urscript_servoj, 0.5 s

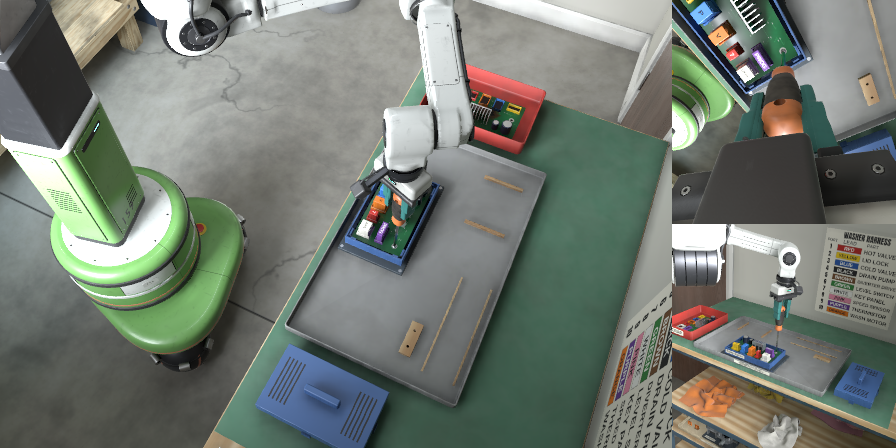R joints -36 94 100 109 -89 -81 -129, 730 -119 200, 2 4 -100, 84 -54 0, 31. Torso joints 517. Base. Camera 770 -750 1187, -13 49 -86, 97 24 -1
servoj([-0.6274, 1.6454, 1.7468, 1.8942, -1.5508, -1.4119, -2.2595])
rq_move(171)
set_torso([0.517])
set_base([0.000, 0.000, 0.0000])

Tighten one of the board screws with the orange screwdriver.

servoj([-0.6679, 1.6479, 1.7698, 1.9362, -1.5266, -1.3395, -1.1806])
rq_move(255)
set_torso([0.520])
